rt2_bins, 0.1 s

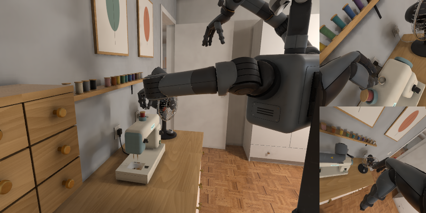R 439 -5 681, 0 0 -100, 100 0 0, 96, tips 17 -13 122, 29 106 124, 6 107 125, -18 107 121. L 716 242 329, 3 2 -100, -94 -35 -3, 13, tips 17 -31 123, 25 -60 125, 6 -60 125, -13 -42 57. Camera -319 765 585, 84 -50 -22, -51 -86 -1

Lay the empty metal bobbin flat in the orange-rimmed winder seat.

0 128 128 128 128 128 128 0 128 128 128 128 128 128 128 128 128 128 128 128 128 128 126 128 128 128 255 128 128 128 128 128 128 128 128 128 128 128 128
